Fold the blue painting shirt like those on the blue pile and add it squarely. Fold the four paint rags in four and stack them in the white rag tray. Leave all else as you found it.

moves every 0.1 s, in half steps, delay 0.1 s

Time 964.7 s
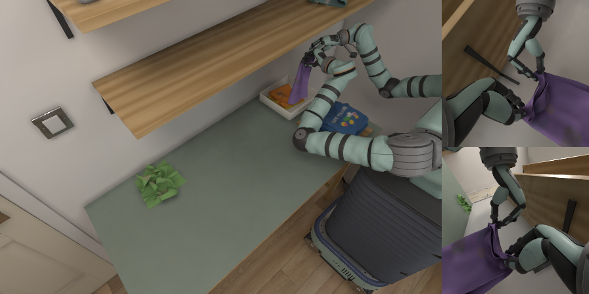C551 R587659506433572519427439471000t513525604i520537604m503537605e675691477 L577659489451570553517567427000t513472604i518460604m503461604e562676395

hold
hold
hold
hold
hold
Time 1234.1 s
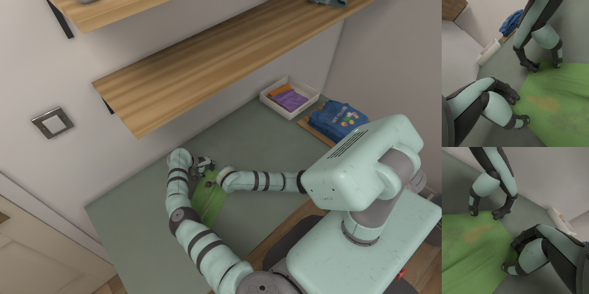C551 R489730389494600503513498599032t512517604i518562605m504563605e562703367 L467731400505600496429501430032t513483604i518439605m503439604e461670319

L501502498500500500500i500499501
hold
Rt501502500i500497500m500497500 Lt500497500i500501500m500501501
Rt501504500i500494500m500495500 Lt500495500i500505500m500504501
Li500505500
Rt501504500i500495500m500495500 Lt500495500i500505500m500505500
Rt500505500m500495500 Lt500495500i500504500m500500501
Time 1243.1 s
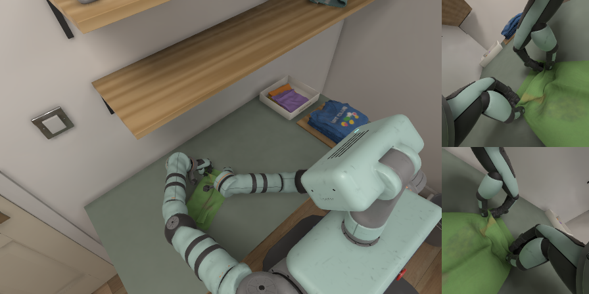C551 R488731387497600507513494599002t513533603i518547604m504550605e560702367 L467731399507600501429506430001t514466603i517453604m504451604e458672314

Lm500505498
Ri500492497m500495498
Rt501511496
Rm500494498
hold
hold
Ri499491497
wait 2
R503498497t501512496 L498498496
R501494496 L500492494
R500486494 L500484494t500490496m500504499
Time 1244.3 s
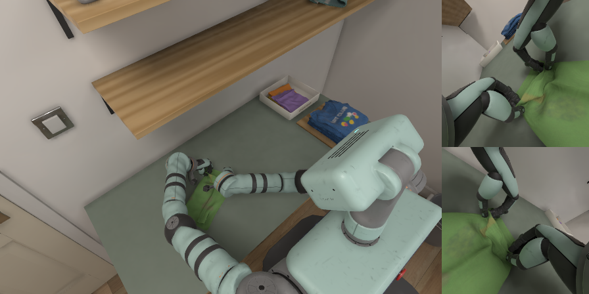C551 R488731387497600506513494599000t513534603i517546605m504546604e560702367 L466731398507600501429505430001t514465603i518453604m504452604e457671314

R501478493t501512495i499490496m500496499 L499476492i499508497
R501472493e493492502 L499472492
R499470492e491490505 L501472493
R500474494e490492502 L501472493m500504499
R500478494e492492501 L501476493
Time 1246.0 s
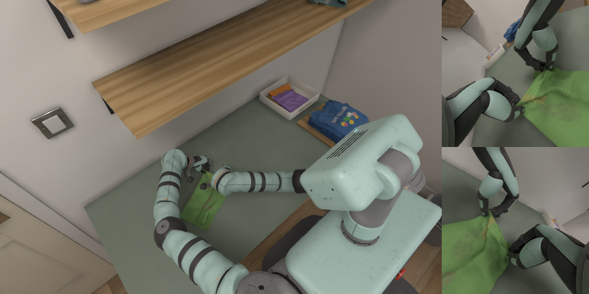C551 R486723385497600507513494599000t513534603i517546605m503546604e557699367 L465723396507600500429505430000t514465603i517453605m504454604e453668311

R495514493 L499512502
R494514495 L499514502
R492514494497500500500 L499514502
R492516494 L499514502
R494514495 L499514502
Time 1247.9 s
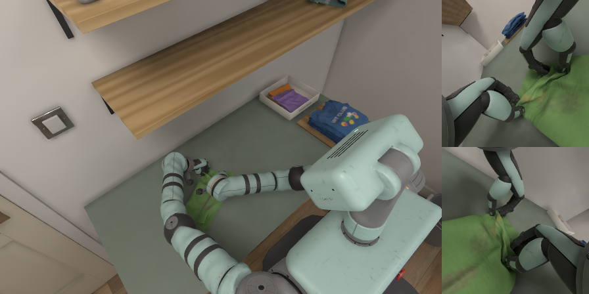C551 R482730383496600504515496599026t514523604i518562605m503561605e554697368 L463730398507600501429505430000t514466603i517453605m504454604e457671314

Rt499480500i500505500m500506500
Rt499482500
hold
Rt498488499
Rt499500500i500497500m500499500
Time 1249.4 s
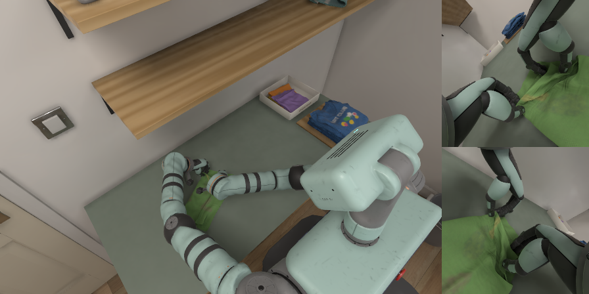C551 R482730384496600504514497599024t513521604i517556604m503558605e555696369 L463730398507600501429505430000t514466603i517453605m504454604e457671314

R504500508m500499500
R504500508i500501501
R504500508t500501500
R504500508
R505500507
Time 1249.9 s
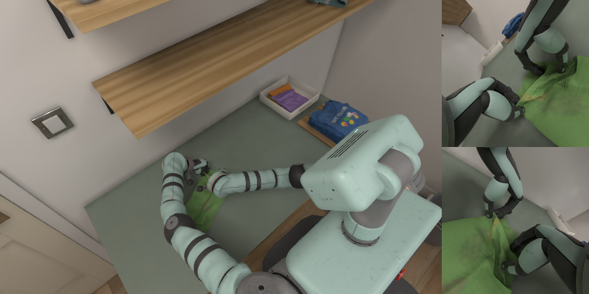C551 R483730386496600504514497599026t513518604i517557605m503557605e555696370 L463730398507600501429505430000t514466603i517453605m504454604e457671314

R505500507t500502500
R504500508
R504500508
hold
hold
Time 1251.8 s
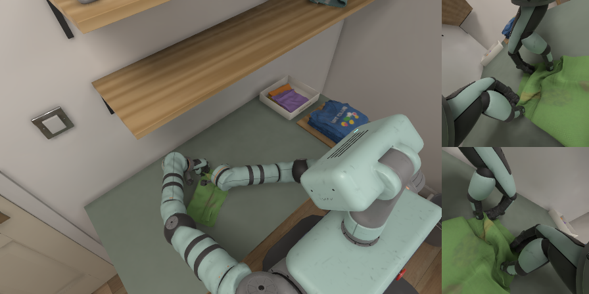C551 R485730391495600502513499599031t513517605i518560605m503560605e559696375 L463730398507600501429505430000t514466603i517453605m504454604e457671314

R504498501500500500500
Rt499502500m500501501
hold
Rt500501500
hold
Rt500498500i500502500m500504500
Rt500491500i500508500m500510500
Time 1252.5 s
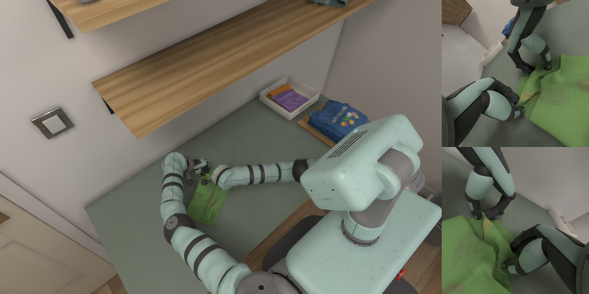C551 R486730391496600502513499599028t512519604i518561605m504560605e559696375 L463730398507600501429505430000t514466603i517453605m504454604e457671314

Rt500484500i500512500m500517500
Rt501484500m500516500
Rt501486499m500513499
Rt501490499
Rm500497500
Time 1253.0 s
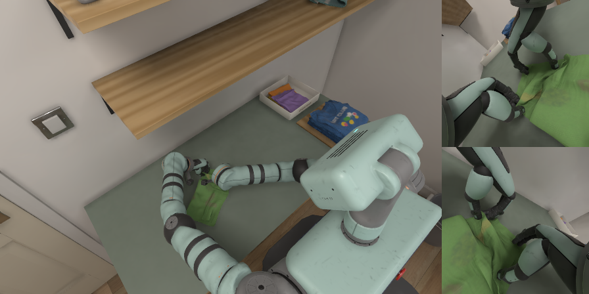C551 R486731391496600502513499599062t513501604i518572605m503580604e559696375 L463730398507600500429505430000t514466603i517453605m504454604e457671314

R502498501t500509501i500495500m500496501
R502498504t501525499i499487499m500492500
R502498504498500499500t500505501i500501500m500496501
R502498504t500508500i500495500m500495500
R500498506t501515497i500488498m500490499
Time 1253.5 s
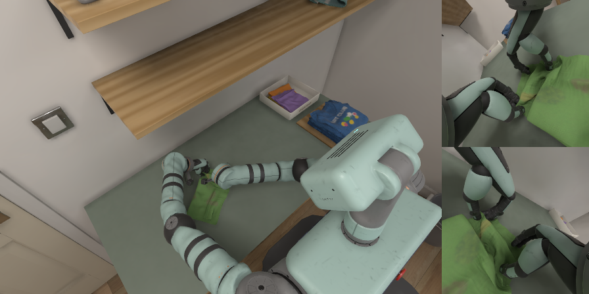C551 R486730392496600501513500599046t513512605i518567605m504572605e559695376 L463730398507600501429505430000t514466603i517453605m504454604e457671314

R500500506t501515498i500486498m500492499
R502500504t500510499i500492499m500493500
R502498504t500502500i500497500m500495500
R502498504t499499500
R502498504t500498500m500497500
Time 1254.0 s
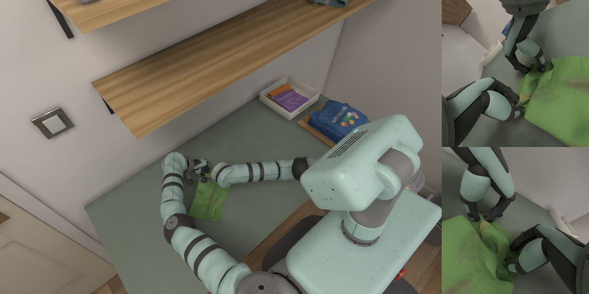C551 R486731394496600501513499599022t513523603i518554604m504562605e559695376 L463730398507600501429505430000t514466603i517453605m504454604e457671314

R503498503i500500501
Rt500498501i500501501
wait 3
R501500498t500503499i500497499m500498500
Rt500509498i500494498m500496499
R503502497t501514496i500491497m500494499
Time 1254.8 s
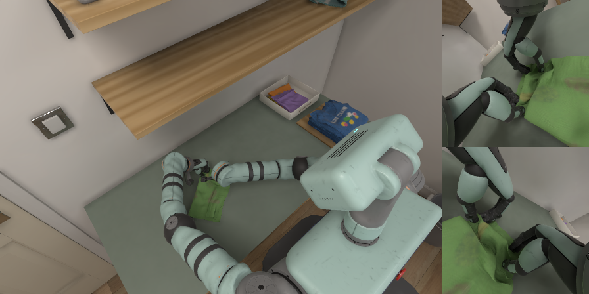C551 R486731394496600501513500599022t513522604i517553604m504560605e559694377 L463730398507600501429505430000t514466603i517453605m504454604e457671314

R501500496t501513497
R502498494i500495499m500496500
R501498493t500505499i500496500m500497500
R501498493t500505499i500495499m500497500
R501498493t500506498i499494498m500497499
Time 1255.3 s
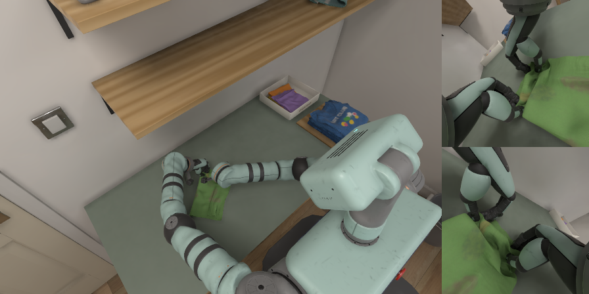C551 R486731393496600501513499599005t514533602i518546603m504554604e559695376 L463730398507600500429505430000t514466603i517453605m504454604e457671314

R501498493t500507498i499493498m500496500
hold
R503498497t501508498
Rt501509497i500492497m500497499
Ri500491497m500497499
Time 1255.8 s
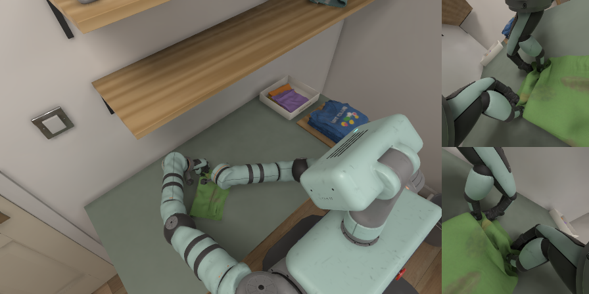C551 R485731392496600501513499599003t513533602i517546604m504551604e559695375 L463730398507600501429505430000t514466603i517453605m504454604e457671314

Rt501509497m500497499
hold
Rt501510496m500497499
hold
R501500498i499490496
hold
R501496498 L501496498
R501490498 L501492498
R503486500 L501486498
R503480500t501511496 L503480497
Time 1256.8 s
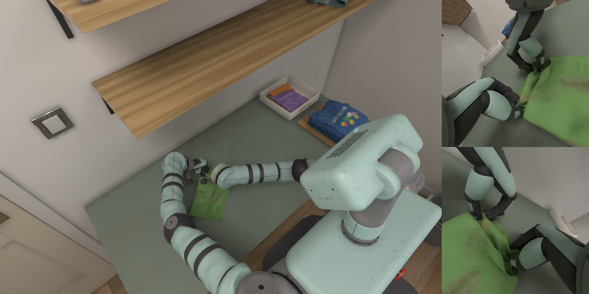C551 R485730392496600501513500599002t514532603i518546604m503549604e558696375 L463729398507600500429505430000t514466603i517453605m504454604e457671314

R503476497 L504478495
R501476496 L504476495e493486499
R501476496m500497499 L501476496e493484499
R502476494 L501476496
R501476493 L500476494
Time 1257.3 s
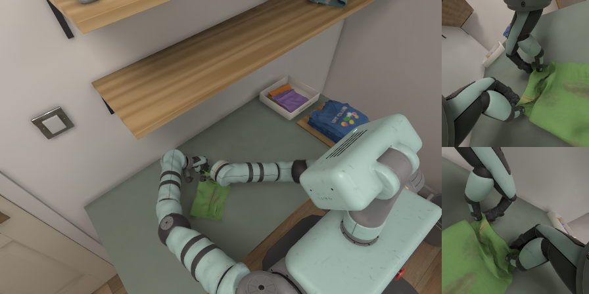C551 R485724392496600501513500599002t514532603i518546605m503549604e557696373 L463724398507600500429505430000t514465603i517453605m504454604e454667312

R501476493e491492498 L501476493
R501478490 L501478493
R501480490 L501482493
R502484491 L500484494
R502488494 L501488496
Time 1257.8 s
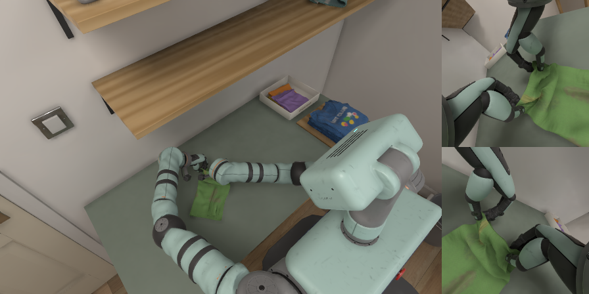C551 R485719390496600501513500599002t514532603i518546605m503549604e556696371 L462719396507600501429505430000t514465603i517453605m504454604e451665310

R501492496 L503492497
hold
hold
hold
hold
Re499490517
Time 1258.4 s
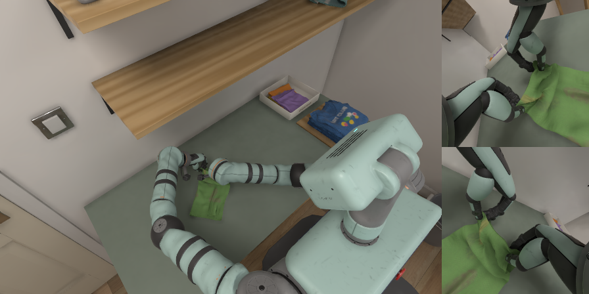C551 R485718389496600501513499599002t514532603i518546605m503549604e555696370 L462718396507600500429505430000t514465603i517453605m504454604e451665310

Re500476537
Re502462551
Re501452555
Re498444556
Re495436553
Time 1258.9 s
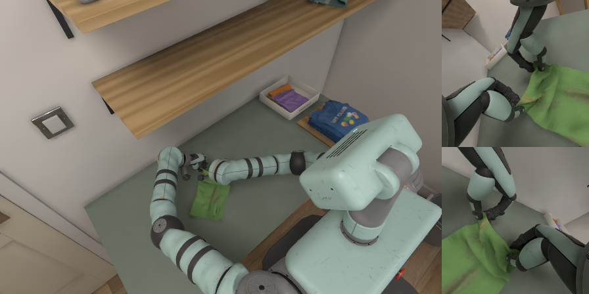C551 R484719389496600502513499599002t514532603i518546605m503549604e555686382 L462718396507600500429505430000t514465603i517453605m504454604e451665310

R504494498498500499500e493430546
Re491428539
R503496500e490438528
R501494496e485428521 L501496496
R496484486500496500500e464370514 L498484490503498500500
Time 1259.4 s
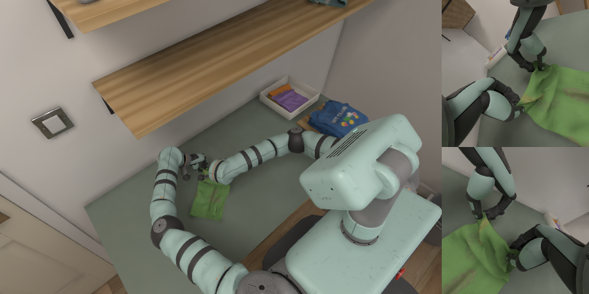C551 R485719389497600501513499599002t514532603i518546605m503549604e552667392 L462718396507600500429505430000t514465603i517453605m504454604e451665310

R494470482504494498500e453346497 L494472485504496498500
R492454475507494498500e455364473 L489458475507492498500
R489444467510492498500e458394457 L486448470507492498500
R488438464512490495500e466418453 L486440467508490496500
R490438465514488496500e475436458 L487438466509488495500
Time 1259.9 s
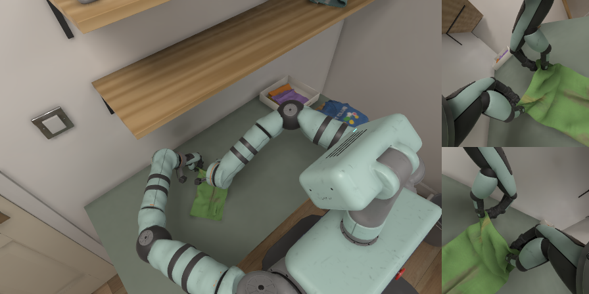C551 R482707382498599510505490599002t514533603i518546605m503549604e541632384 L459707390508599507434511425000t514465603i517453605m504454604e442660299

R492438475514486496500 L489440470511486496500
R496442486514482496500 L492444472513484497500
R500446494515480497500 L493446474514482496500
R501450496515480497500 L496448473514482496500
R501452496515480497500 L498452475514480496500
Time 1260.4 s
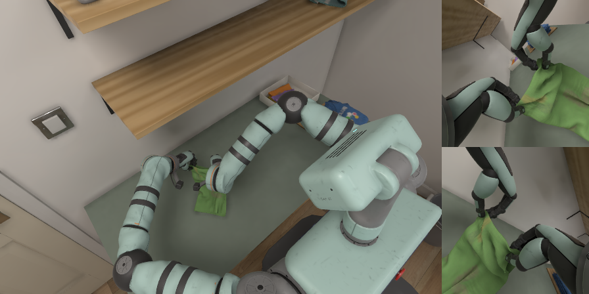C551 R480692379498597524488476596002t514533603i518546605m503549604e540620380 L456692382509597521447523418000t514465603i517453605m504454604e435654283

R500452497515480497500 L498454477515480497500
R501456498515480497500 L500456479515480497500
R503460497515480497500 L501458483515480497500e492472462
R504460498514480499500 L502462488514480499500e494472469
R504462501516480500500 L504462495513480500500
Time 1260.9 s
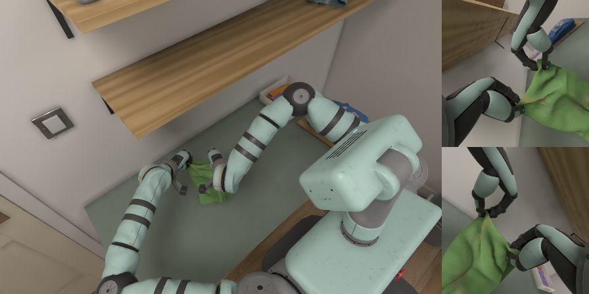C551 R480680378494593537470463588002t514533603i518546605m503549604e543613379 L455681378505593537465536413000t514465603i517453605m504454604e432647270

R505466507514478502500 L507464501514480502500
R507466514514478502500 L509466502514480502500
R509466518513480503500 L512468505513478503500
R510468522515480504500e531502534 L513468506515478504500
R512470529515478504500e540514546 L515470510516478503500
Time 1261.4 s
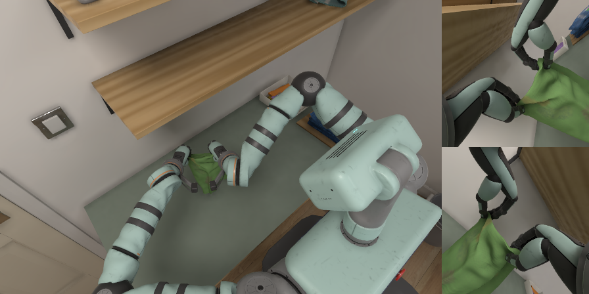C551 R480672383483587547454451574002t514533603i518546605m503549604e550609386 L457672379494587549481547414000t514465603i517453605m504454604e432646268

R511470533514478502500e542516546 L515470513514478502500
R512472536514478502500e548508543 L517470514515478504500
R512474539515478504500 L517472514515480504500
R511474540513480506500 L517472517515480504500
R508474543512480505500 L517474520513478503500
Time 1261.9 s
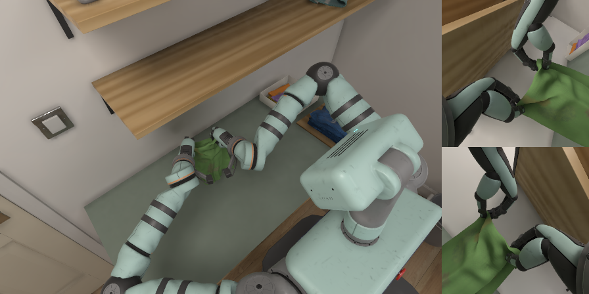C551 R482664393470579553442441556002t514533603i518546605m503549604e564611397 L460664384481580557497558419000t514465603i517453605m504454604e434655274

R506474552512478505500 L516474531512476505500
R507476560510476506500 L514474543512476507500
R506478565510478506500e562506526 L513478550510480506500
R503478562510482506500e548504517 L511480549509482505500
R500482550508486506500e537504512 L508484538508484506500
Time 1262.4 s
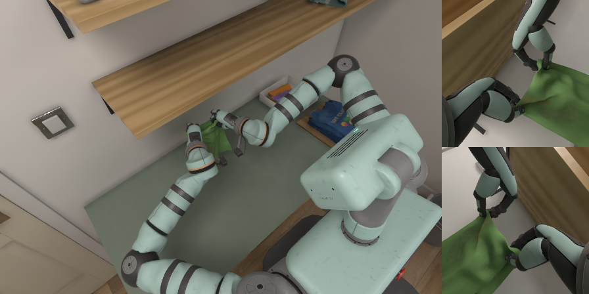C551 R482658410456572554436433537002t514533603i518546605m503549604e580612404 L462658396465573559510566425000t514465603i517453605m504454604e439661292

R499486536505488504500e525504508 L505486528506490505500
R501492517 L504492514503494503500
R502496504
R500496497
hold
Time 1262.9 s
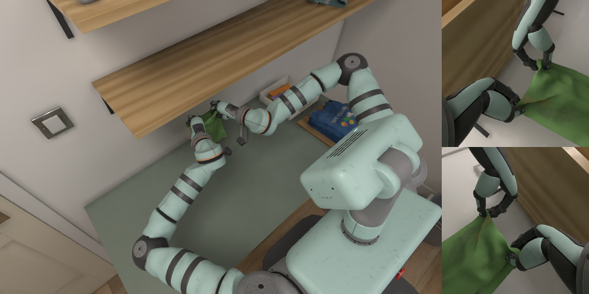C551 R481657415452570552435431532002t514533603i518546605m503549604e583612406 L462657400460570559512568428000t514465603i517453605m504454604e442662297

hold
hold
hold
hold
hold
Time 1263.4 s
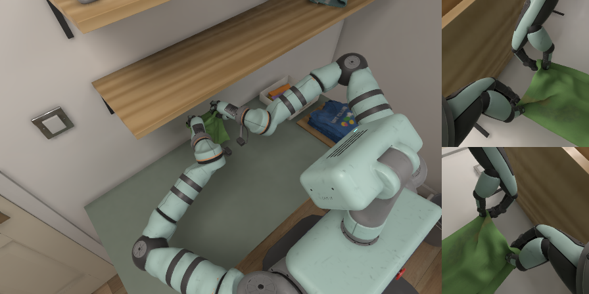C551 R481657415452570552435431532002t514533603i518546605m503549604e583612405 L462657400460570559512568428000t514465603i517453605m504454604e442662297

hold
hold
hold
hold
hold
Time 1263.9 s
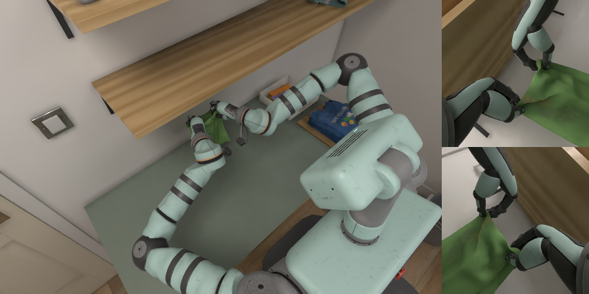C551 R481657415452570552435431532002t514533603i518546605m503549604e583612405 L462657400460570559512568428000t514465603i517453605m504454604e442662297

hold
hold
hold
hold
hold
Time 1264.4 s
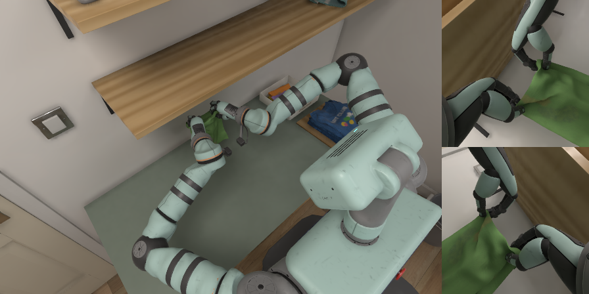C551 R481657415452570552435431532002t514533603i518546605m503549604e583612405 L462657400460570559512568428000t514465603i517453605m504454604e442662297

L501496498
hold
hold
hold
hold
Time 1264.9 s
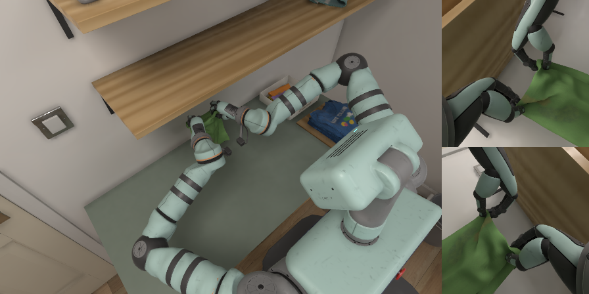C551 R481657415452570552435431532002t514533603i518546605m503549604e583612405 L462657400460570559512568428000t514465603i517453605m504454604e442662297

hold
hold
hold
hold
hold
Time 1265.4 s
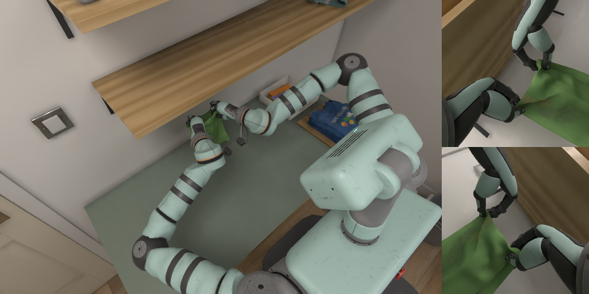C551 R481657415452570552435431532002t514533603i518546605m503549604e583612405 L462657400460570559512568428000t514465603i517453605m504454604e442662297

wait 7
R508496491 L508496491498500499500
R514496483498500499500 L513498482
R519496477495500496500 L519498474497500497500
R523498470495500496500 L524498468494500495500
R528500463494500495500e507488495 L526498462494500495500
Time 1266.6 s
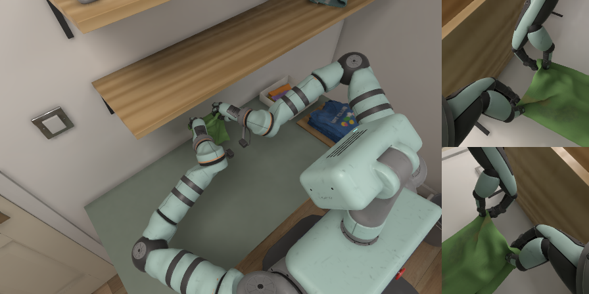C551 R484657411453572551434433534002t514533603i518546605m503549604e585611405 L465657396462572558513566426000t514465603i517453605m504454604e442663296

R529502462492500494500e509484495 L528500461492500494500e497498495
R531502460492500494500e511488496 L529502459491500495500e498498496
R531502460491500495500e510490498 L531504460491500495500e500502497
R531504463492500494500e508490496 L531504460492500494500
R529506462492500494500e505492497 L531504460491500492500
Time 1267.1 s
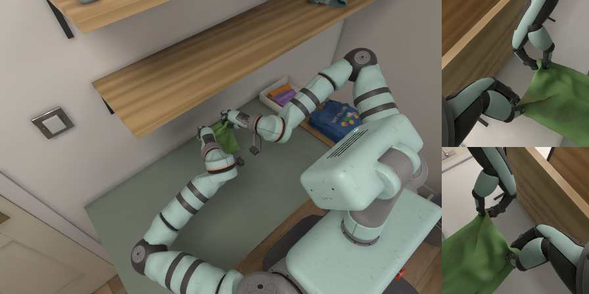C551 R493658401457578545431439538002t514533603i518546605m503549604e588607404 L473659385466578553517560422000t514465603i517453605m504454604e441663295

R530508458489500491500e504490495 L532508456486500491500
R533510457488500490500e505488494 L533510455485500490500
R533514457486500491500e504486493 L534512456485498490500
R532518459486500491500e501492496 L533516457485498490500
R527520465486500488500e498498499 L525518467486500488500
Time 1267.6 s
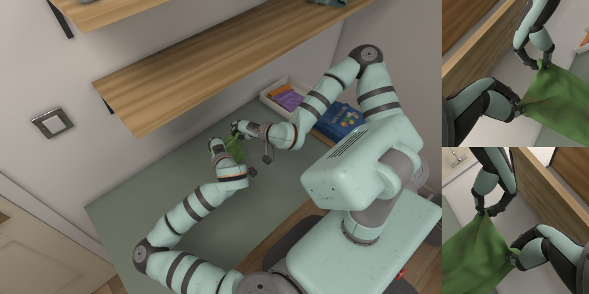C551 R502663390463585537426449544002t514533603i518546605m503548604e590604403 L483663373473586543522549415000t514465603i517453605m504454604e442664297

R520524473486500488500e496500499 L518520479486500488500
R511528483488500490500t500511496e493508502 L509528489486500491500
R505532494488500490500 L503536497486500491500
R501540498488500490500 L499544502488500490500
R501546498489500491500i499489496 L499548502488500490500
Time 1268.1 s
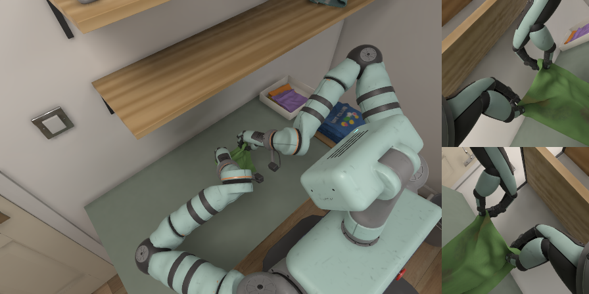C551 R506671385472593526422463549001t514533603i518546605m503548604e588606404 L486672369482593532526535410000t514465603i517453605m504454604e443668295

R501548498488500493500 L500548500488500493500
R500548500488500493500 L499546502490500494500
R499546502491500492500m500497499e485524508 L495542506492500494500
R496542505494500495500e484526507 L491540511494500495500
R492538509495500496500t501512496e489526509 L487538515495500496500
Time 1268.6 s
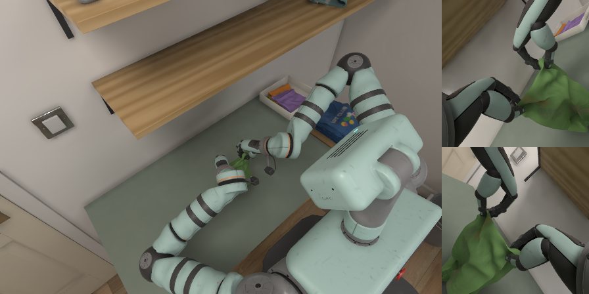C551 R505685385480596517419474553001t514533603i517545605m503548604e584614406 L485685371490597522529524407000t514465603i517453605m504454604e444675292

R489538517495500496500i500489496e489528509 L483538520495500496500
R485538521495500496500e491530508 L481538526495500496500e501510493
R482536524495500496500e489528507 L478534529497500497500e507514495
R480536527494500498500t500513495i499488495m501497499e488530505 L478534529497500497500
R480534527494500498500e491524505 L478534529495500496500
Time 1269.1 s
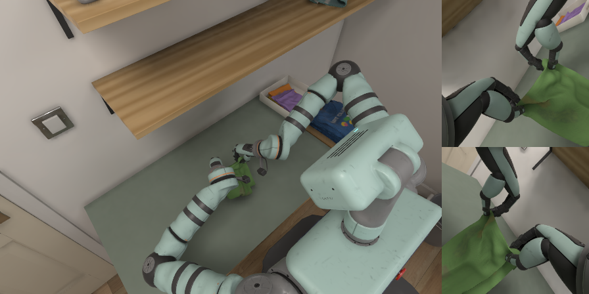C551 R501697391484598512418480554001t514533603i518545605m503548604e581622408 L479697378493598518529519406000t514465603i517453605m504454604e446679291

R481534529495500496500 L478534529495500496500
R481532529495500496500m500497499 L479534525497500497500
R482534524495500496500 L481536523497500497500
R482532524497500497500 L481532526497500497500
R481532526497500497500 L481532526495500496500
